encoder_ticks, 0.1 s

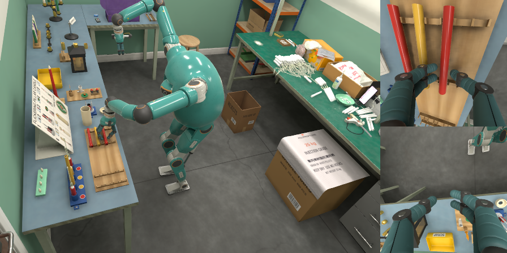R joints 20 130 -3 113 -58 81 117, 359 -429 285, -8 -12 -99, 6 99 -12, 26, tips 0 -22 145, 12 21 146, -12 21 146. L joints 98 45 -92 93 -110 73 -100, 543 126 32, 23 16 -96, -97 -5 -24, 24, tips 0 21 146, 12 -20 147, -12 -20 147. Torso joints 436. Base. Camera 605 1335 1260, -33 -66 -67, -94 32 14
2275,3533,2016,3330,1389,2969,3375,26,0,-22,145,12,21,146,-12,21,146,3164,2555,1001,3110,794,2882,911,24,0,21,146,12,-20,147,-12,-20,147,436,0,0,2048

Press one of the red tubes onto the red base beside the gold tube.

2274,3533,2016,3330,1389,2969,3375,26,0,-22,145,12,21,146,-12,21,146,3164,2555,1001,3110,794,2883,911,13,0,15,146,12,-15,147,-12,-15,147,436,0,0,2048
